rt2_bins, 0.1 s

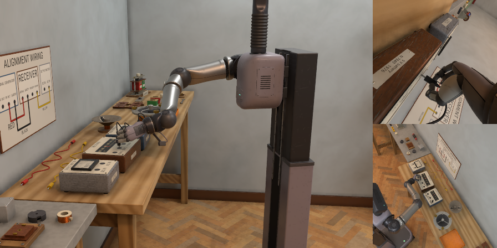R 622 122 961, 78 -52 -35, 55 83 1, 2, tips 14 28 90, 16 47 91, 6 38 52, -9 36 47. Base. Camera 608 1595 1418, -16 -95 -26, -99 16 0

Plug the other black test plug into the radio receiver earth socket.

0 128 128 127 128 128 128 255 128 131 126 129 126 126 128 128 128 128 128 128 128 128 128
